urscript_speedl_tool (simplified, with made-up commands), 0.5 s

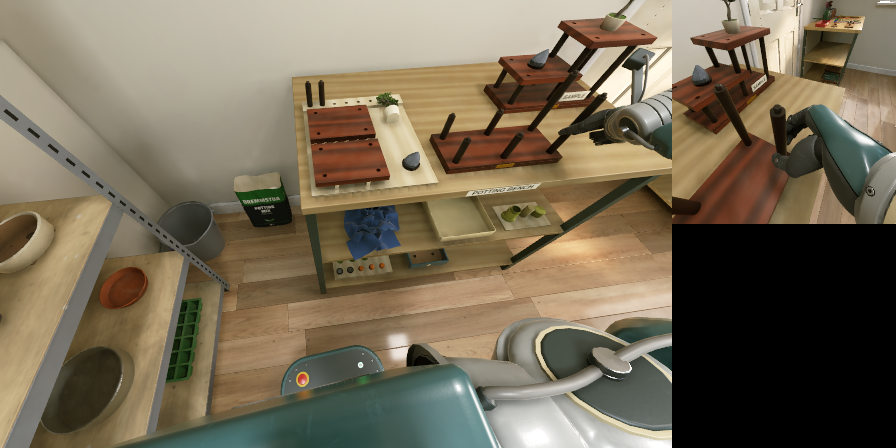R 584 387 513, -18 79 58, 95 -1 32, 19, tips 16 29 124, 24 62 125, 7 63 125, -10 43 57, -22 41 52. Base. Camera 1302, 0 85 53, 100 0 0

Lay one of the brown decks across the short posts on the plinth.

speedl(in_tool([0.000, 0.000, 0.000, 0.00, 0.00, 0.00]), a=5)
rq_move(143)
set_thumb([0.000, -0.014, 0.000])
set_index([0.000, 0.018, 0.000])
set_middle([0.000, 0.018, 0.000])
set_ring([0.000, -0.003, 0.011])
set_little([0.000, -0.003, 0.011])
set_base([0.000, 0.000, 0.000])
